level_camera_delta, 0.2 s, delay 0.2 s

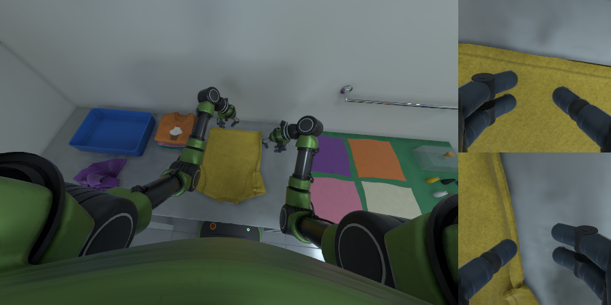R 214 690 392, -7 99 10, 98 9 -19, 30, tips 0 -24 145, 12 23 146, -12 23 146. L -7 705 546, 4 99 12, 100 -4 -5, 31, tips 0 25 145, 12 -23 147, -12 -23 146. Base. Head 5 62. Camera 784, 0 88 47, 100 0 0

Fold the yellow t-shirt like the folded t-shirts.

R482499424495499501500t500500500i500501500m500501500 L575501492499503501501t500501500i500500500m500500500 B500500500
